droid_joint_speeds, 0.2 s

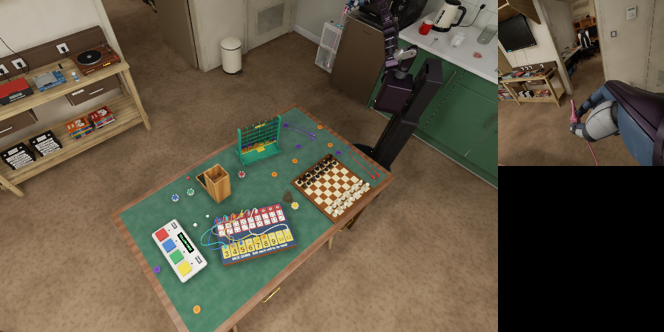R joints 151 64 -99 70 106 -79 64, 475 -355 562, 44 69 -57, 84 -54 0, 2, tips 12 29 104, 14 50 105, 6 37 55, -9 36 49, -18 35 44. Torso joints 546. Base. Camera 408 1688 1472, 20 -55 -81, -94 -35 0

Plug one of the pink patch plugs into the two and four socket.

[0.01, 0.00, 0.00, 0.02, -0.01, -0.01, 0.02, 1.00, 0.000, 0.000, 0.000, 0.000, 0.000, 0.000, 0.000, 0.000, 0.000, 0.000, 0.000, 0.000, 0.000, 0.000, 0.000, 0.000, -0.019, 0.014, 0.00]
